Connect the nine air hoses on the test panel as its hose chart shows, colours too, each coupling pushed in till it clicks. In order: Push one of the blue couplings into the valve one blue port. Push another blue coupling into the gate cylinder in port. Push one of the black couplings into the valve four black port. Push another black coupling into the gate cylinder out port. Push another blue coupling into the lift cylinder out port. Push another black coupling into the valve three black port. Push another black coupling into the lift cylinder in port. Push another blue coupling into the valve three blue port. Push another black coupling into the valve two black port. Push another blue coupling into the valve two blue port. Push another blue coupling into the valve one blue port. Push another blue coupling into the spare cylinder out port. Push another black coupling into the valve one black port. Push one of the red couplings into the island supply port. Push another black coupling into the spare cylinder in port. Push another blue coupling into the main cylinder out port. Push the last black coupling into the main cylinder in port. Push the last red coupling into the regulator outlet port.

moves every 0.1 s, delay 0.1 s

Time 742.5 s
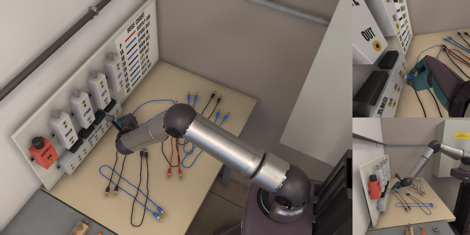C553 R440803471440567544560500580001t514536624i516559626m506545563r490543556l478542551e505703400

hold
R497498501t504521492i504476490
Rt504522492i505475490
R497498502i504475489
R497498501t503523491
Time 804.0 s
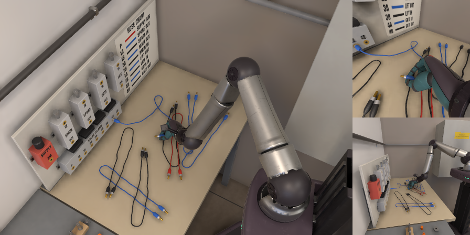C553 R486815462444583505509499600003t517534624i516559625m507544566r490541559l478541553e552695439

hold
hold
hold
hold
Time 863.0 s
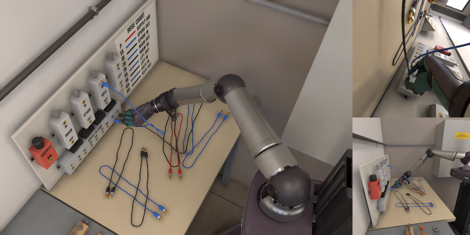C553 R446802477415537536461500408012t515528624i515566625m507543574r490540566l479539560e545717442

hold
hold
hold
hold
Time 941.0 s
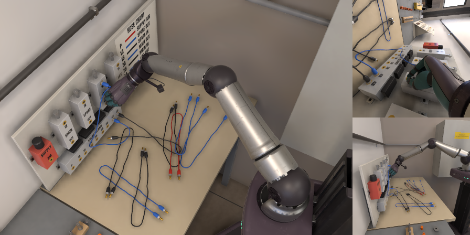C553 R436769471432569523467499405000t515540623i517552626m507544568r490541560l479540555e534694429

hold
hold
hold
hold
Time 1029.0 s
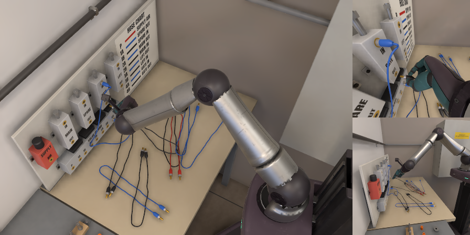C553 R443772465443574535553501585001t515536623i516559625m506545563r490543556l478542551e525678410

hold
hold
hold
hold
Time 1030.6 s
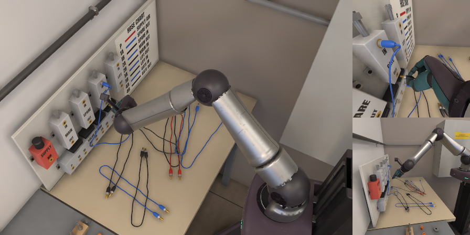C553 R442771465443574535553500585001t515536623i516559625m506545563r490543556l478542551e525678409

hold
hold
hold
hold
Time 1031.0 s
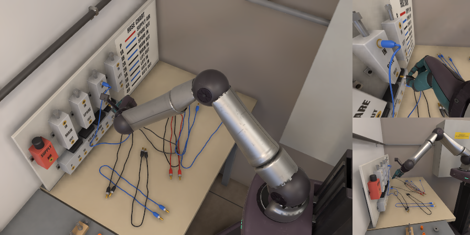C553 R442771465443574535553500585001t515536623i516559625m506545563r490543556l478542551e525678409

hold
hold
hold
hold
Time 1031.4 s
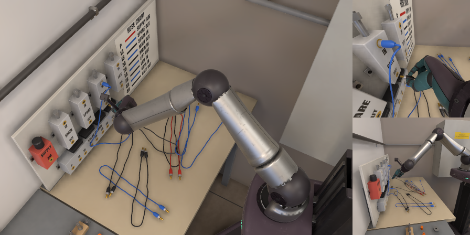C553 R442771465443574535553500585001t515536623i516559625m506545563r490543556l478542551e525678409

hold
hold
R500499500499501499500
R497496502497504495500
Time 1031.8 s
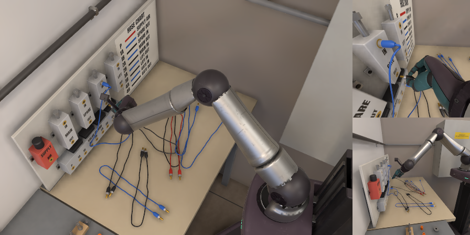C553 R442771465443574535553500585001t515536623i516559625m506545563r490543556l478542551e525678409

R494493504495507491500
R494493504495507491500
hold
hold
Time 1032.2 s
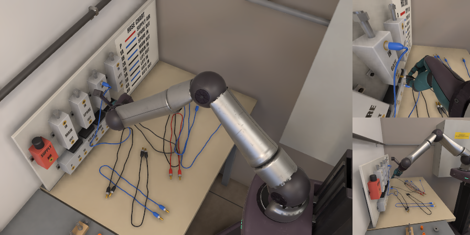C553 R441770466451580535558500581001t515536623i516559625m506545563r490543556l478542551e523681410

hold
hold
hold
hold
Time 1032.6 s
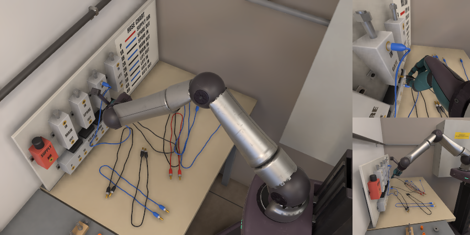C553 R441770467453581535559500581001t515536623i516559625m506545563r490543556l478542551e523681410

hold
hold
hold
hold
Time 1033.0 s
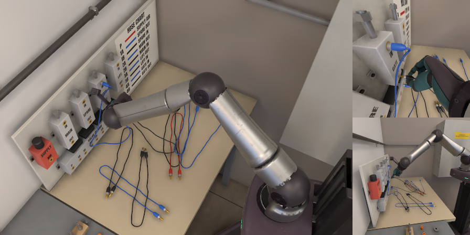C553 R441770467453581535559500581001t515536623i516559625m506545563r490543556l478542551e523681410

R501499499
hold
hold
R500498500499500499500
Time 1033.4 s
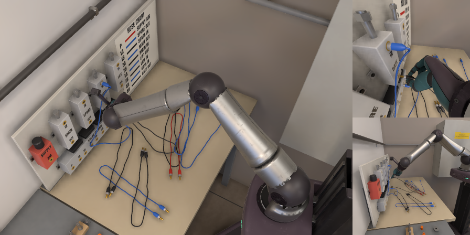C553 R441770466453581535559500581001t515536623i516559625m506545563r490543556l478542551e523681410

R499498501
R498498502
hold
R499499501
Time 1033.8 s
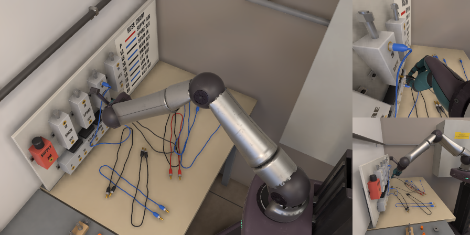C553 R440770467453582534559500581001t515536623i516559625m506545563r490543556l478542551e523682410

Rt502514495i502485494
hold
hold
hold
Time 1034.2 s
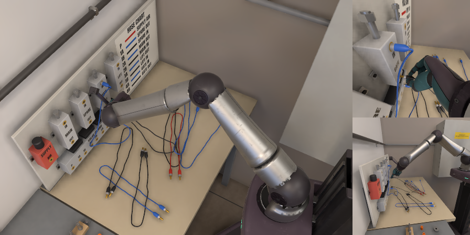C553 R440770467453582534559500581001t515536623i516559625m506545563r490543556l478542551e522682410

hold
hold
hold
hold
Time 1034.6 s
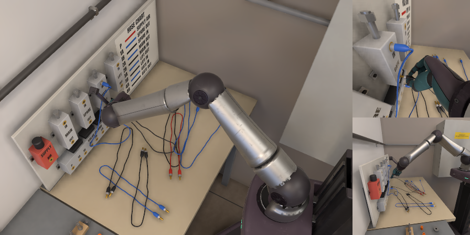C553 R440770467453582534559500581001t515536623i516559625m506545563r490543556l478542551e522682410

R499499500t503516495i503484494
R497499500
R496499501500502500500
R496499500500504500500t502516494
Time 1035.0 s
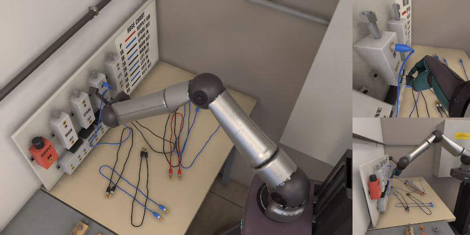C553 R439770467453582534559500581000t515536624i516559625m506545563r490543556l478542551e522683410

R495499501500505500500
R495499501500505500500
R495499501
R495499501
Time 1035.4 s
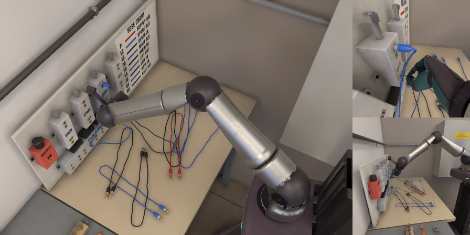C553 R438770467456582537563500578000t514537623i516559625m506545563r490543556l478542551e520685410

hold
R497500501501500501500
R497500501
hold
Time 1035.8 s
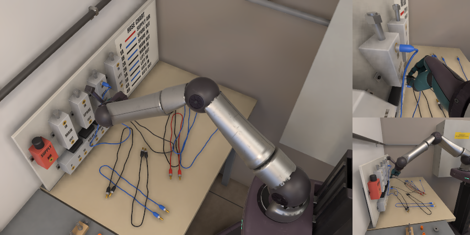C553 R438770468456582537564499577000t514537623i516559625m506545563r490543556l478542551e519686410

hold
hold
Rt505515495
hold
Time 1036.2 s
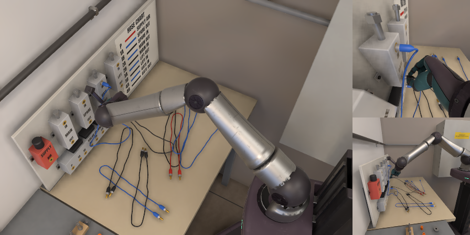C553 R437770468456581538564499577000t513537623i516559625m506545563r490543556l478542551e519686410

hold
R500499500t505513495i502484494
R502500499500499502500t502506498i501493498
R504501498502499508500t500499500i500501500
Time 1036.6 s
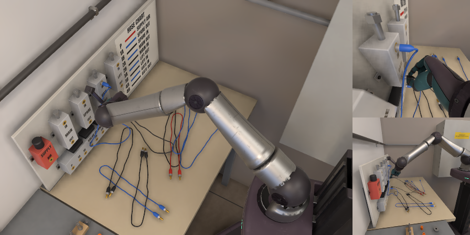C553 R438770468456581538564499577000t514537623i516559625m506545563r490543556l478542551e519686410

R507503497505499515500t500498500i500503500
R511504497507499521500t500498500
R513506496507499525500
R514507495507499526500i500499500
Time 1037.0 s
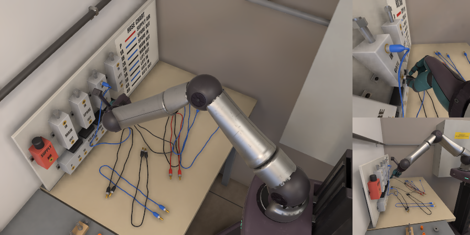C553 R439770467444572541563505578004t514535624i516562625m506545563r490543556l478542551e521683409

R513507495507499526500
R511507495507499526500
R508506496507499525500
R506504497505499519500t500498500m500500502r500499502l500499501
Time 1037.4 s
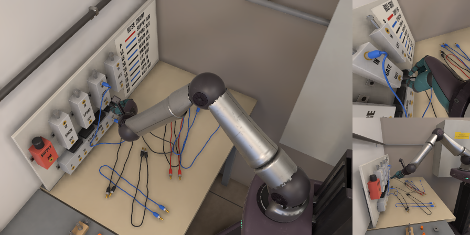C553 R441772466426550545559516579004t514534624i516562625m506545563r490543556l478542551e522679408

Rt501498500i500501500r500497503l501497503
Rt501497500m500499507r500498506l501498505
Rt501498501m500499504r500499504l500499503
R501499500m500498505l500501504
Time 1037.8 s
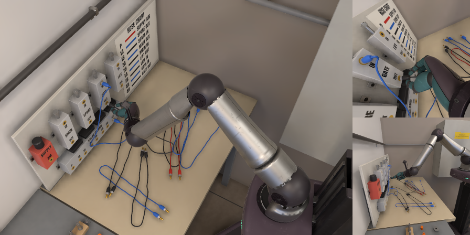C553 R442772466420539546556521580007t514532624i516563625m507544567r490540560l479540554e522680408

Ri499500500m500499504r500500502l500500503
hold
Rr500500502l500500502
Rm500501502r500500502
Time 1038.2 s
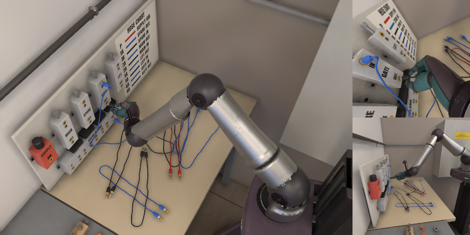C553 R442772466420539546556521580007t515531625i515563625m507542572r490540563l478540558e522680408

Rr500500502l501500501
Rr500500502
Rm500501501
Rt500502500l500499501
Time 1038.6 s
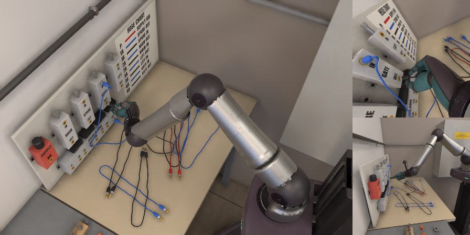C553 R442772466420539546556521580008t515531625i515563625m507543573r490540565l479540559e522680408

R501500500t500506500i500496500
hold
R501501500t500506500i500495500
Rt500505500i500495500
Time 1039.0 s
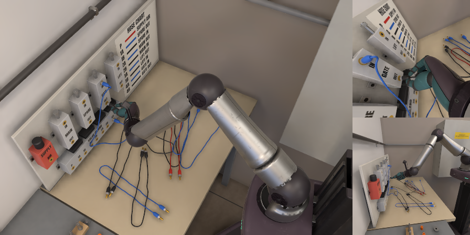C553 R442772466420539546556521580001t515536625i516560625m507544574r490540566l479539560e522681408

Rt500505500i500495500
Rt500503499i500498499
Rt501511497i502490497m500500499r500500499l500500499
Rm500500497r500500497l501500498
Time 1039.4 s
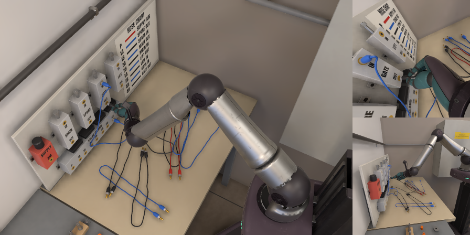C553 R442772466420539546556521580000t515538625i516558626m507544574r490540566l479539560e522681408

R500499500l501500497
R499498501m500500497r500500497
R497498501r500501498l500501498
R496497502m500500498
